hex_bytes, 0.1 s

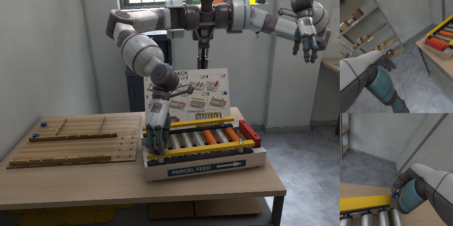R -57 527 859, 1 100 -5, -40 -5 -91, 17, tips 25 39 153, 35 75 154, 9 79 154. L 602 332 1311, 0 100 0, -4 0 100, 119, tips 21 14 152, 30 -130 154, 6 -130 154. Base. Camera 1512, -2 42 91, 100 5 0

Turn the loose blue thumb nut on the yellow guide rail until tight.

8018077FE800800800FFF7F47F9804800800800800800800800800800800800800000800800800800800800800800800803802803
